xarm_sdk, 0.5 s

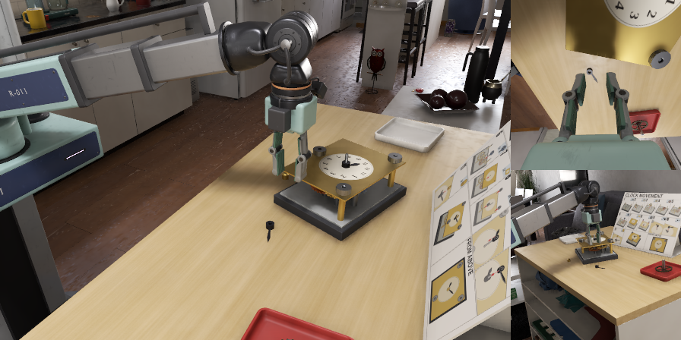R 717 155 114, 0 1 -100, 100 -7 0, 32. Base. Camera 996 -443 489, -44 75 -50, 87 50 -1
arm.set_servo_cartesian([716.9, 154.8, 114.4, 179.9, -0.4, 86.1])
arm.set_gripper_position(283)
base.move(0.0, 0.0, 0.0)

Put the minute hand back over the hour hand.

arm.set_servo_cartesian([696.0, 120.3, 55.1, 179.9, -0.1, 113.3])
base.move(0.0, -0.2, 0.0)
